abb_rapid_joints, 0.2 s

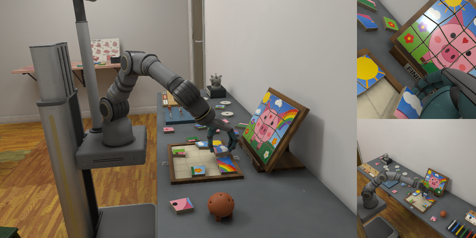R joints 46 35 -14 74 46 60 -77, 439 -376 39, 0 2 -100, 100 3 0, 42, tips 12 10 104, 20 65 105, 5 65 105. Torso joints 349. Base. Camera 259 -1147 420, 6 94 -33, 100 -8 -5
MoveAbsJ [45.5,34.5,-14.3,73.7,46.3,60.0,-76.8], vmax, fine, tool0;
g_MoveTo 41.7;
Set_thumb [12.4,10.4,104.4];
Set_index [20.2,64.8,105.2];
Set_middle [5.5,64.6,105.5];
Set_torso [348.9];
Set_base [0.0,0.0,0.0];

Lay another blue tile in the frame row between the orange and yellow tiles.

MoveAbsJ [45.5,34.5,-14.3,73.9,46.3,59.8,-76.9], vmax, fine, tool0;
g_MoveTo 26.8;
Set_thumb [12.2,22.3,103.4];
Set_index [19.7,59.1,104.5];
Set_middle [5.6,59.3,104.4];
Set_base [-0.1,0.1,0.0];
